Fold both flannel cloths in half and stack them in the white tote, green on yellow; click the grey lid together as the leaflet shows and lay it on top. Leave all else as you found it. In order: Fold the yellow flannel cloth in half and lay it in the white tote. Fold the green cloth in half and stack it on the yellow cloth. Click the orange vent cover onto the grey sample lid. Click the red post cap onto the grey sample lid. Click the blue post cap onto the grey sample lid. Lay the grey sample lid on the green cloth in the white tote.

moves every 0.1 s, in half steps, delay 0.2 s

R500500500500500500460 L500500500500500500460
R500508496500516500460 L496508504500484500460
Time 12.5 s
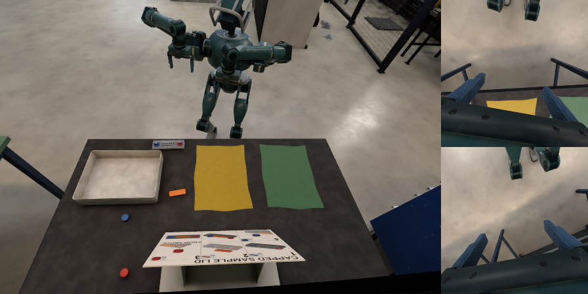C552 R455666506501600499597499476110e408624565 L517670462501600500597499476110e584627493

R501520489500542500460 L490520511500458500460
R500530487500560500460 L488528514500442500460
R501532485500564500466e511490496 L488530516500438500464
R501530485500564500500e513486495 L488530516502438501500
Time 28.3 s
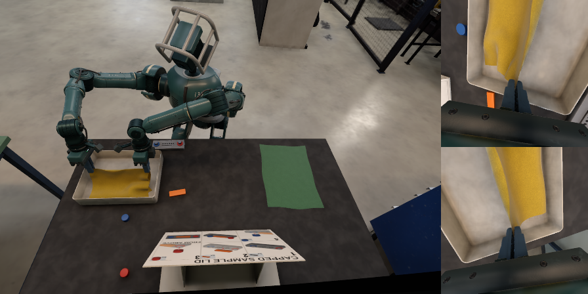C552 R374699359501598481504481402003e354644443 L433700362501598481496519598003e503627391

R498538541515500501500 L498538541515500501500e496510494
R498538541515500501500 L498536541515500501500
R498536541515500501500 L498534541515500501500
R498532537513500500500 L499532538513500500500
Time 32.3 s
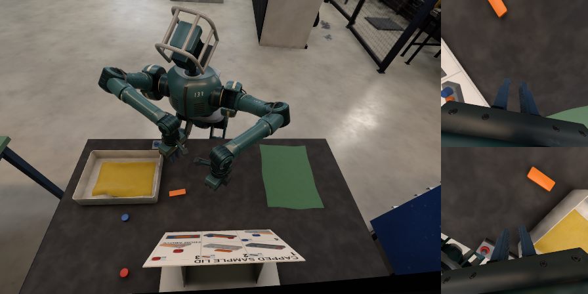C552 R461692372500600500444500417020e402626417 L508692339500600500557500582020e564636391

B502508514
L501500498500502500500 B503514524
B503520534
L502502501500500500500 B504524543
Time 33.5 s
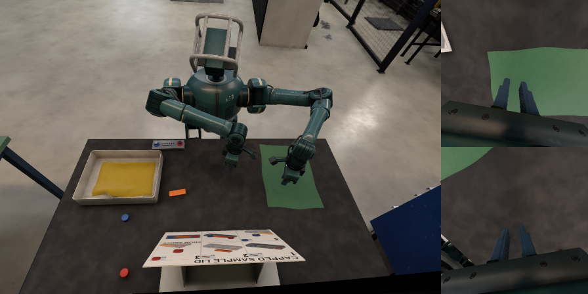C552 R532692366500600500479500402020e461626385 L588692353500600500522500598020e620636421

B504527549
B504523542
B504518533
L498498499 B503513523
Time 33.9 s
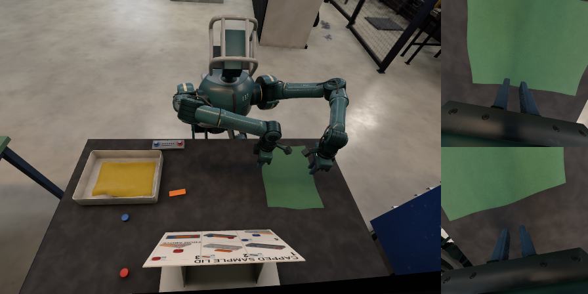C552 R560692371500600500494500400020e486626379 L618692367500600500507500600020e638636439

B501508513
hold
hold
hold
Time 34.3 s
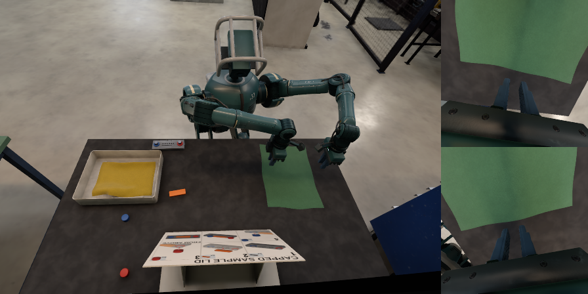C552 R569692373500600500499500400020e495626379 L626692372500600500502500600020e644636446

hold
hold
R498530504500498500535 L498530508500498500535
R496560504500496500500 L497560514500496500500
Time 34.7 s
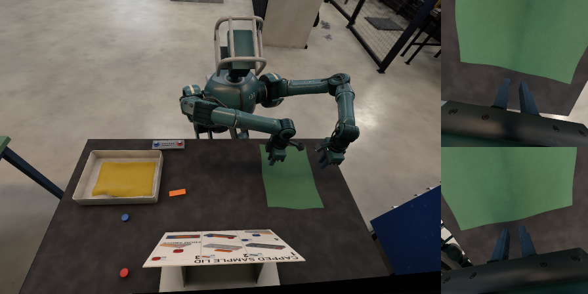C552 R568692373500600500499500400020e494626378 L626692372500600500502500600020e643636445

R496572504500496500500 L498576517500494500500
R495570506500496500500 L498574517500494500500
R496558504 L498558513
R499542502500498500500 L500542504
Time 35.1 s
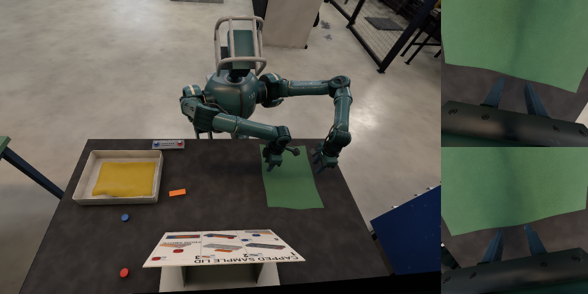C552 R568706374500600500501500400049e495631375 L625707375500600500498500600049e647641447

R500532500 L500532500e500506496
R500528500 L500528500
R499528502 L500528500
R499526502 L500526500
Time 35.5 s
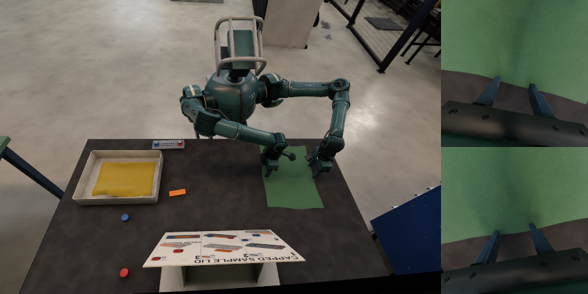C552 R568714375500600500502500400055e496635374 L625715376500600500498500600055e647644446

R500516500 L500516500
Le504512500
hold
hold
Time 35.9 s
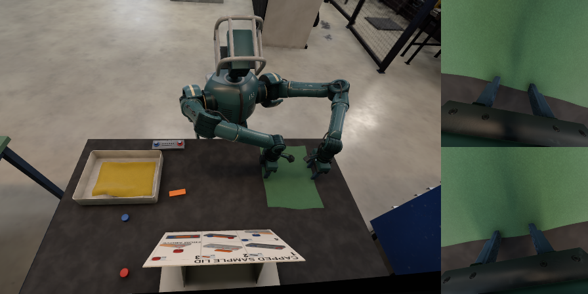C552 R568716375501600500502500400055e497636373 L625717376501600500498500600055e648645445

R500514500499500502492 L500514500500498500492
hold
L500514500499500502492
R500514496499500502492
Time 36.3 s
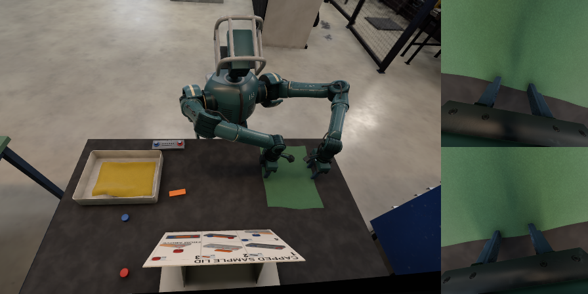C552 R568716375500600500502500400049e497636373 L625717376501600500498500600048e648645445

L502514496499500502492
R500514496499500502492
L502514496500500500492
R500514496499500502492
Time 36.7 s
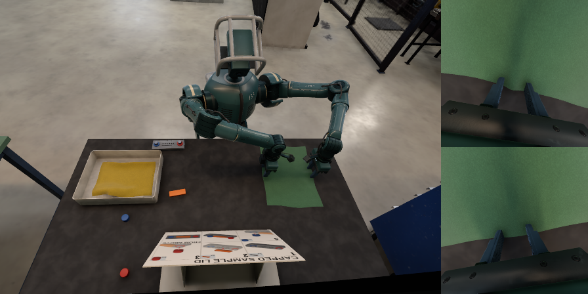C552 R568716375500600500502500400038e497636373 L625717377500600500498500600040e648646446

L502514496500500500492
R497514496499500502492
L501514498500500500492
R498514495499500502492
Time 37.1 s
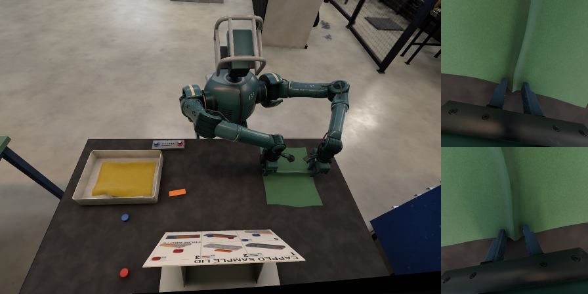C552 R568716375501600500503500400027e497636373 L625717376500600500498500600028e648646445

L501514498500500500492
R498514495499500502492
L501514498499500502493
R498514495499500502493
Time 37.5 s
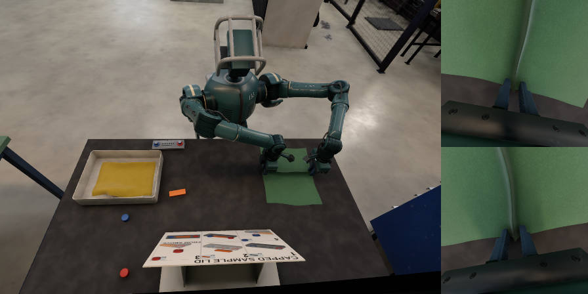C552 R568716375501600500503500400016e497636373 L625717376500600500498500600017e648645446

L502514496500500500495
R498514495499500502496
L501514498500500500497
R498512495499502502497
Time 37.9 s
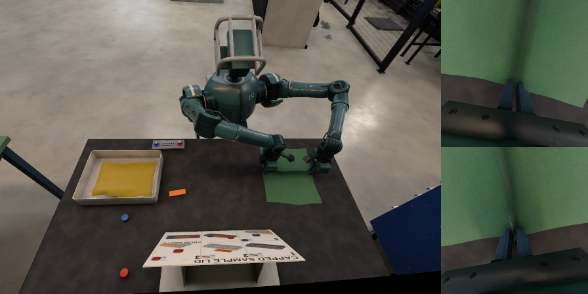C552 R568716375501600500503500400006e497636373 L625717376500600500498500600008e648646446

L502514501502500501497
hold
hold
R499512497499500502497
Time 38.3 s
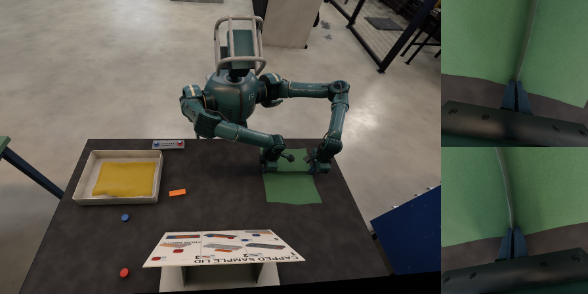C552 R568716375501600500502500400003e497636373 L625717376500600500498500600003e648646446

hold
hold
R499476497e496484507 L502476501
R499440497e491470513 L502440501
R500412500e485462517 L500412500
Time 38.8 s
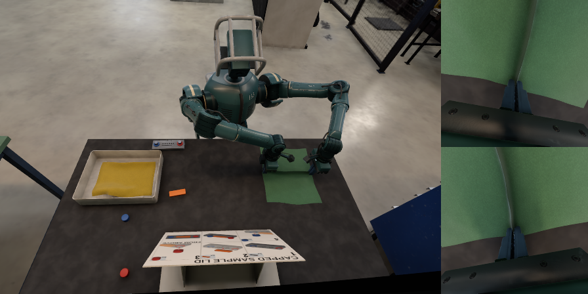C552 R568716375500600500502500400003e496634374 L625717376500600500498500600003e648645446

R500408500e487464518 L499406502
R501408498e489466517 L500408500
R500408500e493468519 L500408500
R500410500e495472520 L500410500
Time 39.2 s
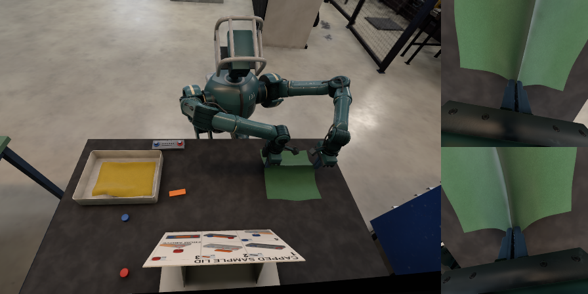C552 R568697375500600499502499400003e493626378 L625698376500600500498500600003e646638448

R498410499e497474521 L498410499
R489414495500496500500e490472520 L487412498498498499500
R479414488498494499500 L472414497496496498500
R458428477496490500500 L449428495496490498500
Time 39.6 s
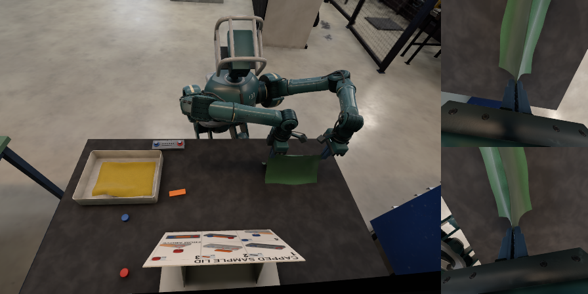C552 R567677374500600500503500400003e491620382 L625678376500600500497500600003e642631448

R439444465494486499500 L428444491496486498500
R425464457495484497500 L414462489495484497500
R418478453495482497500 L405478489492482498500e459464484
R417488452492480498500 L403488488492480498500
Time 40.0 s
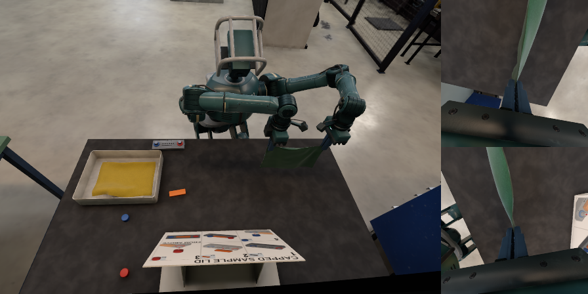C552 R556662368502600496511496401003e479617382 L612663375501600497489503599003e635623445

R416490454492480498500 L402492490492480498500
R416490454494480499500e420512499 L402492490492480498500
R415490451494480499500e423514502 L401490489492480498500
R417490452492482498500e425520503 L401490489492482498500
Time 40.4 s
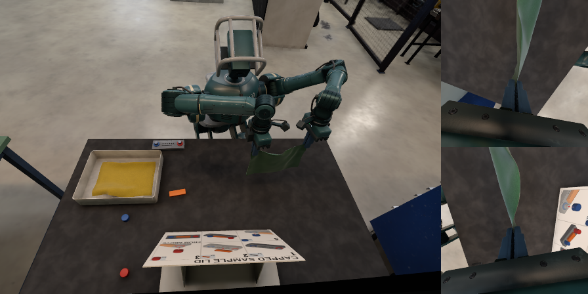C552 R537659358505599491526490404003e461620381 L591660372505599491474510596003e624616440

R416490454492482498500e428524505 L403490488492482498500
R417490452492480498500e432526507 L405490489494480499500
R417490452492480498500e437526509 L402490490492480498500
R417490452492480498500e441528511 L402492490492482498500
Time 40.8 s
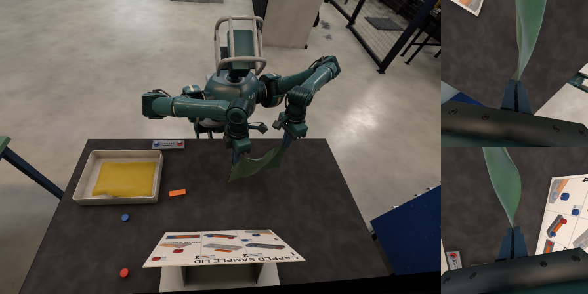C552 R518657347508599486539484409003e445625382 L569658370508599486461516591003e609610435

R417488452493480496500e447528512 L402490490492482498500
R418488453493480496500 L403490488492480498500
R424490456494482499500 L409492491493482496500
R453496473496490500500 L447496494496490498500
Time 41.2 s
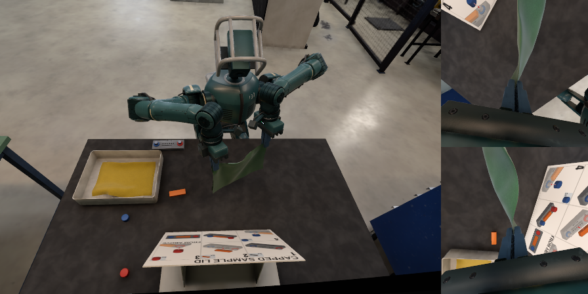C552 R499654337513597482552478418003e433631384 L547655367512598482448522583003e590608430

L483498498
hold
hold
hold
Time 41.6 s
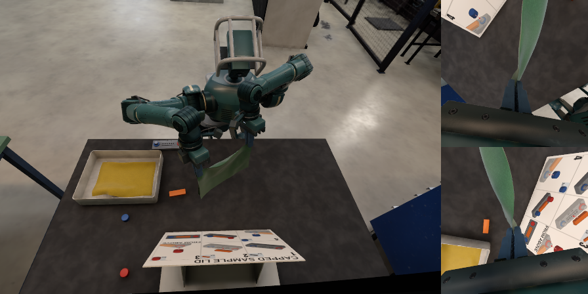C552 R491653332515597480557475422003e430633385 L537654366515597481443524578003e583608429

hold
B500498497
B499494489
B497488479
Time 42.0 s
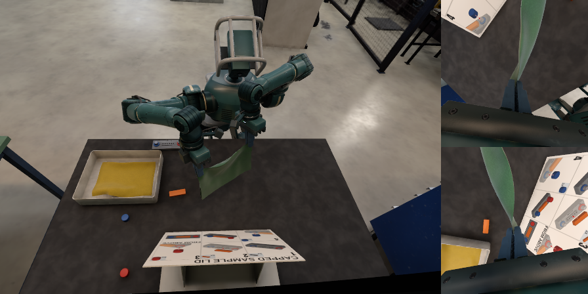C552 R491653332514597480557475422003e430633385 L537654366514597481443524579003e583608429

R496500500 B495483468
B494478459
B493474451
B492470445
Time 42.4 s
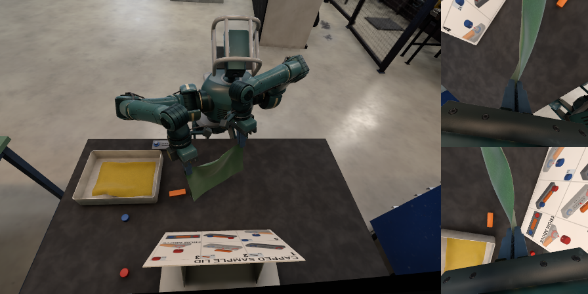C552 R475653335513597479551475417003e415633394 L524654365513597480449524583003e572608423

B492468440
B491467437
B490466435
B490466436
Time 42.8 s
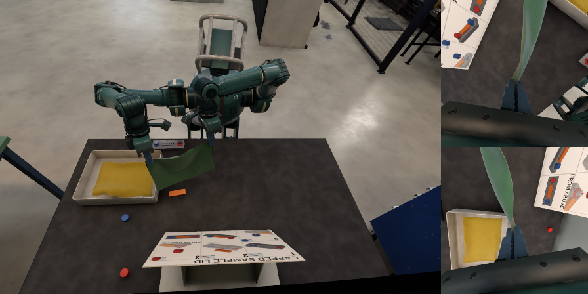C552 R438653344509597477536475410003e389633414 L491654366509597478464524590003e548608414

B491467439
B492469442
B493472447
B494476454
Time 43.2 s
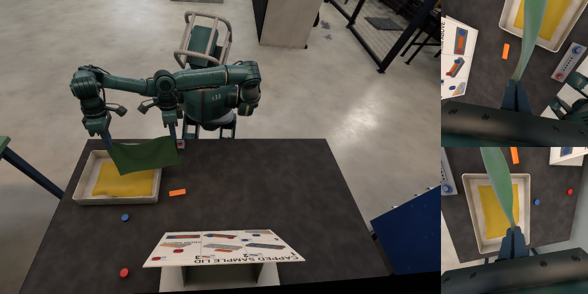C552 R400653363505597476518475405003e365633440 L457654374505597476482524595003e522608410

L503500499 B495480463
B496485473
B498491483
hold
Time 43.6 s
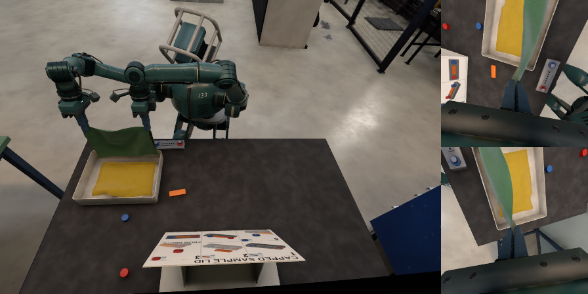C552 R376653379502597475505475403003e354633458 L434654382502597476495524597003e506608410

hold
hold
hold
hold
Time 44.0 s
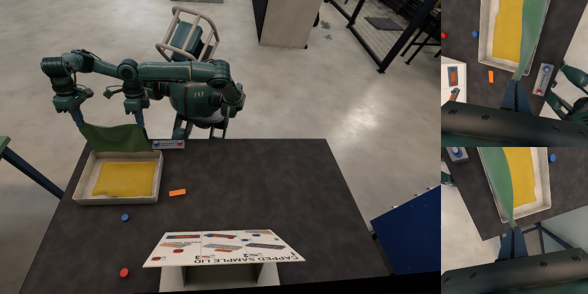C552 R374653382501597475503475403003e353633460 L431654384501597476497524597003e505608410

hold
hold
hold
hold
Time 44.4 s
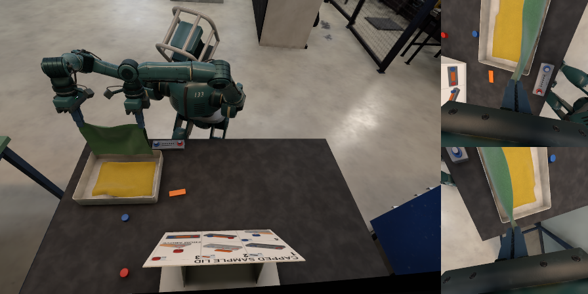C552 R374653382501597475503475403003e353633460 L431654384501597476497524597003e504608410

hold
hold
hold
R502506463496500500500 L502506463496500500500
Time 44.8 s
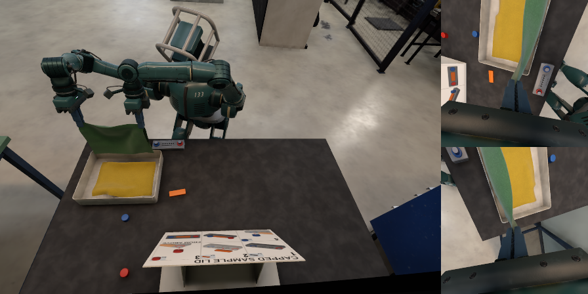C552 R373653382501597475503475403003e353633460 L431654384501597476497524597003e504608410

R503510426491500500500 L503512426491500500500
R505514409491500500500 L505514409491500500500
R506514411489500499500 L505512413489500499500
R506512411487500500500 L504512415487498500500
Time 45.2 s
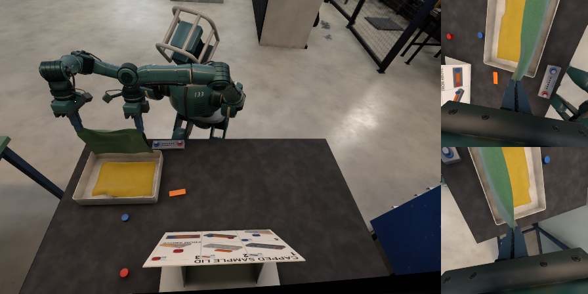C552 R374655371501596472503472404003e356633451 L432656373501596472497528596003e504611406

R504512411487498500500 L503514412487498500500
R504512411487498500500e535500448 L503512412489500499500
R506512411488500501500 L504512415489500499500
R506516416489500499500 L505518418488500501500
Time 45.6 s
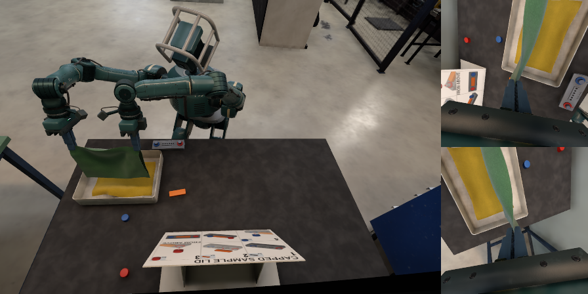C552 R375658352502593464504464407003e363633439 L433659354502593464496536593003e500617401

R504526424489500499500 L503528426490500502500
R502540450 L501540452e494520486
R502552479 L501550480498500499500
R500556500502500501500 L500556500501500498500
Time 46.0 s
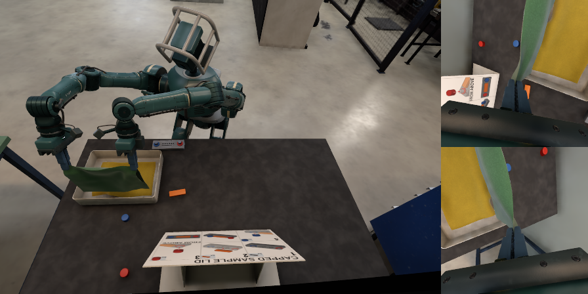C552 R376663335502591458504458409003e370637429 L433664337501591458496542591003e498623396

R499558511504500500500 L499556511504500500500
R498554526509500500500 L499552529508500502500
R498550541512500499500 L498550544511500501500
R498546550513500500500 L498546550513500502500
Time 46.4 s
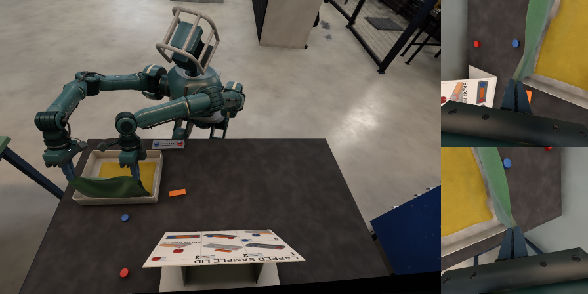C552 R376676335501592460504460408003e365641431 L433676338502592460496540592003e500625394

R497548552513500500500 L498546550513500500500
R497546552513500500500 L498546550513500500500
R497546552513500500500 L498544550513500500500
R498544550513500500500e482504522 L499542548513500500500
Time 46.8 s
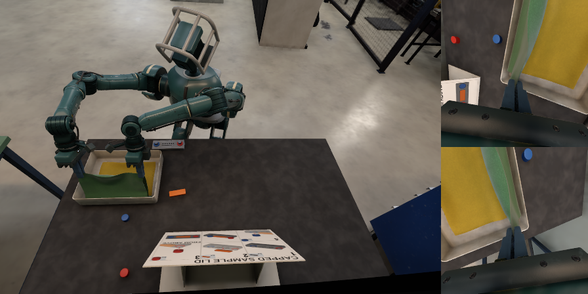C552 R375686346501595468504468405003e359644437 L433687348501595468496532595003e502625393

R497542547515500501500 L497542547513500500500
R498540546515500501500 L498542546515500501500
R498542546513500500500 L498542544515500501500e501506494
R498540544513500500500 L498540544515500501500
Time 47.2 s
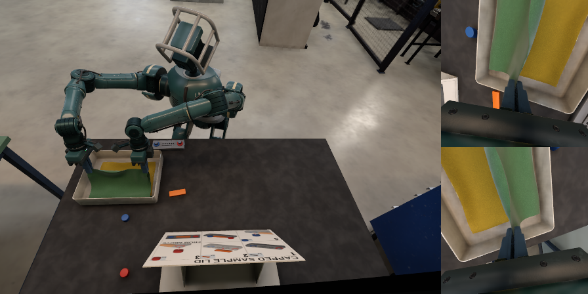C552 R375695357501598478504478402003e355646442 L432696359501598478496522597003e502627391

R498538544515500501500 L498538544515500501500
R498538541517500502500 L499538542515500501500
R498538541515500501500 L498536541515500501500
R498536541516500499500 L498534541515500501500
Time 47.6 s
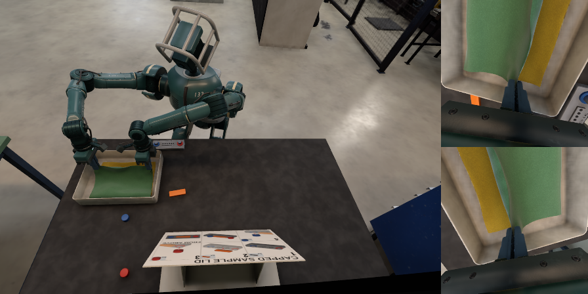C552 R374704366500599489504489401003e353648445 L432705369501599490496510599003e502630389

R498532537513500500500 L499534538513500500500
R500520522509500500500 L498520521508500502500
hold
L500500500
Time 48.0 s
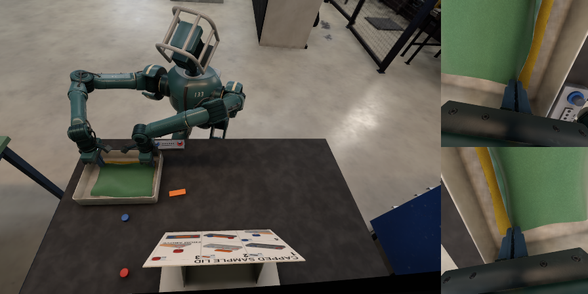C552 R374712374500600499504499400003e351651446 L432713377500600500496500600003e502633387

hold
R500500500500500500517 L501500498500500500517
hold
hold
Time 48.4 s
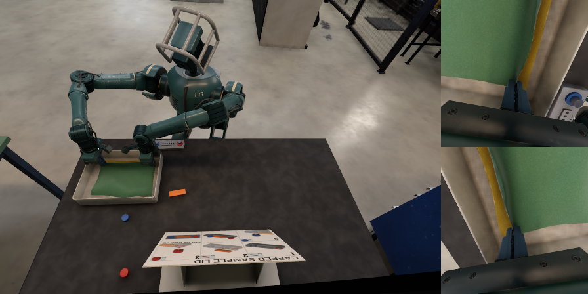C552 R374712375500600500504500400006e351651446 L432713377500600500496500600006e502633387

hold
R500496500 L500496500
R500470500 L500470500
R499440497 L500442500
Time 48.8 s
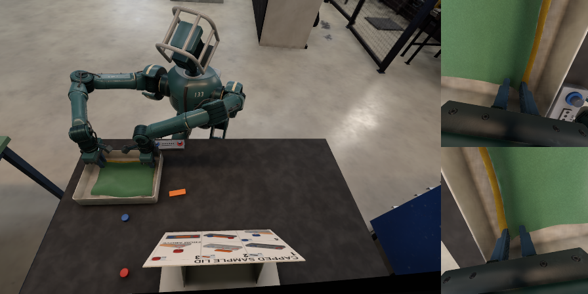C552 R374712375500600500504500400020e351650446 L432713377500600500496500600020e502633387

R498424495498506499500 L496426498500504500500
R495426487495516497500 L491426491500512500500
R490450475489532495500e506482501 L477448473500528500500
R485472462487546491500e505490498 L463472457500546500500
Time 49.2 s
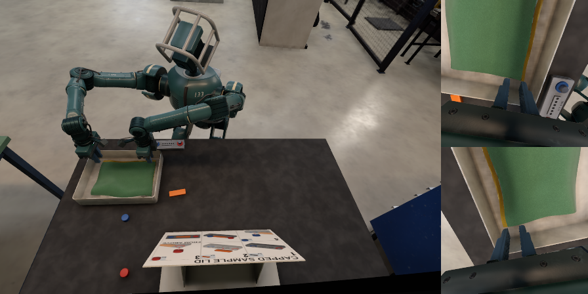C552 R373697374501600498498498400020e352646447 L431698376500600500500500600020e504629389

R481490457486552488500e502500496 L457490452500550500500
R481498457484554488500e499504497 L463498457498546499500
R481500457483554489500e497506501 L478502476498528499500
R479498456483554489500e499502502 L493502492
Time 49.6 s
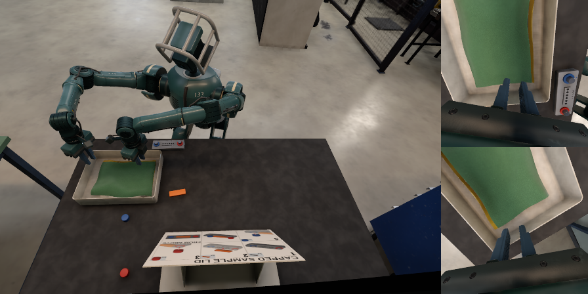C552 R370693365506599486461489409020e353645446 L423694367500600500534500594020e494636389

R479498456483554489500
R479498456483554489500
R478500458483554489500
R478498458483554489500
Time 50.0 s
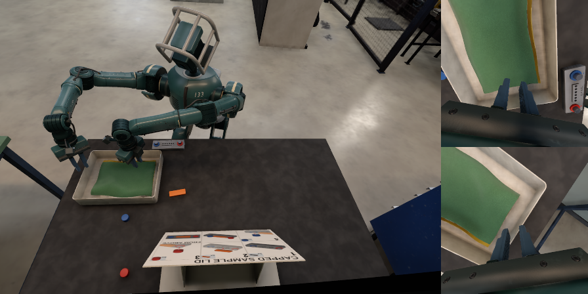C552 R365693355505596471426484434020e353646446 L422694366500600500538500593020e493637390

R478498458483554489500
R478498458483554489500
R476498459483554489500
R476498459483554489500
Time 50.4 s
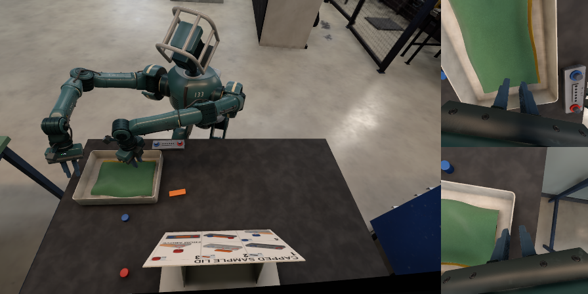C552 R360693346498591458405485472020e354646444 L422694366500600500538500593020e493637390

R476498459483554489500e513492487
R475498461483554489500e516490481
R475496461483554489500e519494476
R477498464483550489500e518500473
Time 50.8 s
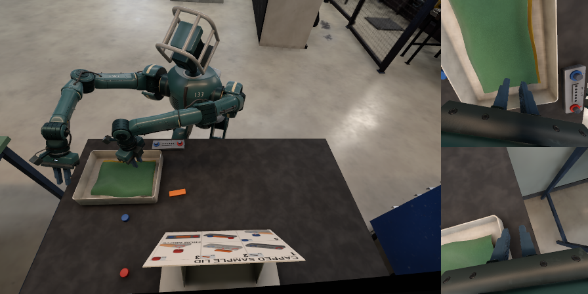C552 R354692337486586450401493515020e357645440 L422694366500600500538500593020e493637390

R486500478490532493500e513500482
R495500493e505498494
hold
hold
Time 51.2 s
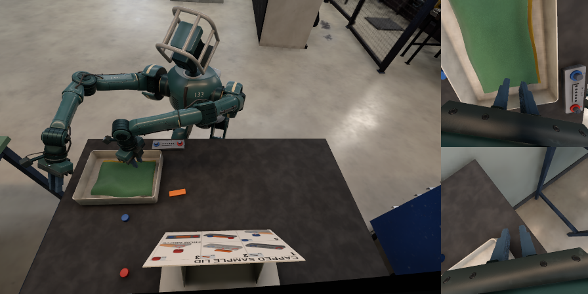C552 R351692332479583448408500538020e360645436 L422694366500600500537500593020e493637390

B500500501
B501498507
B502494519
B504489532
B506484544
